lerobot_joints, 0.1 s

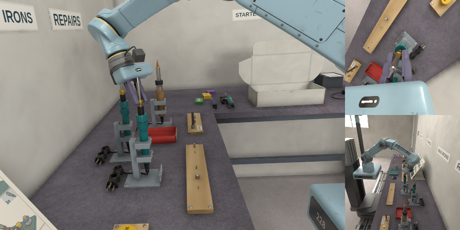R joints 38 51 11 63 -41 112 -27, 543 -298 237, -33 26 -91, 60 80 1, 16. Torso joints 483. Base. Camera 411 347 404, 6 -95 -31, -100 -4 -7
{"j1.pos": 37.9, "j2.pos": 50.5, "j3.pos": 11.5, "j4.pos": 63.3, "j5.pos": -41.3, "j6.pos": 111.7, "j7.pos": -27.1, "grip.pos": 23, "t1.pos": 482.7, "forward.pos": 0.0, "left.pos": 0.0, "turn_left.pos": 0.0}

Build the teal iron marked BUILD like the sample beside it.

{"j1.pos": 40.3, "j2.pos": 49.8, "j3.pos": 10.7, "j4.pos": 64.6, "j5.pos": -31.5, "j6.pos": 107.5, "j7.pos": -9.1, "grip.pos": 14, "t1.pos": 481.9, "forward.pos": 0.0, "left.pos": -0.1, "turn_left.pos": 0.0}
